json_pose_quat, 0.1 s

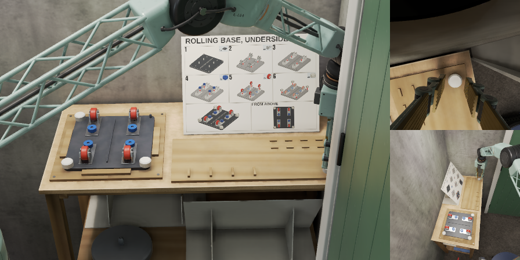R 469 -924 61, 0 1 -100, -94 34 0, 44. Base. Camera -916 -568 1145, 81 1 -58, 0 -100 -2
{"arm": {"position": [0.469, -0.924, 0.061], "rotation": [0.002, -0.573, 0.819, 0.002], "gripper": 0.044}, "base": [0.000, 0.000, 0.000]}

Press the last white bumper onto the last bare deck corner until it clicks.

{"arm": {"position": [0.470, -0.924, 0.062], "rotation": [0.001, -0.573, 0.819, 0.000]}}
